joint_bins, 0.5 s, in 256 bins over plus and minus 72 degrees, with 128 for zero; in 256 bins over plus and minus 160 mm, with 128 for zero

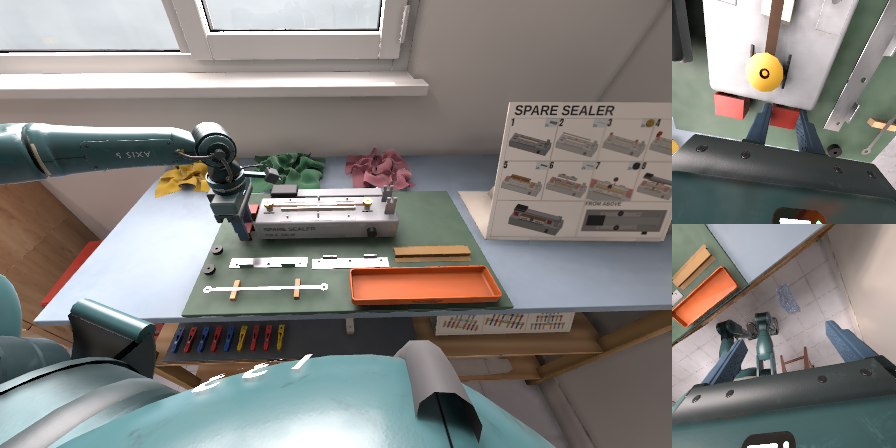R joints 143 70 -107 109 -61 115 -137, 336 -341 305, 0 1 -100, 0 -100 -1, 110. L joints 107 70 -118 110 -89 77 -31, 413 345 34, 0 0 -100, -94 -33 -1, 34. Torso joints 247. Base. Head 18 45. Camera 106 25 437, 67 22 -71, 31 -95 0

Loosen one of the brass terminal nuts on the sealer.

128 128 128 128 128 128 128 255 129 128 129 128 129 130 128 107 128 128 128 128 128 128
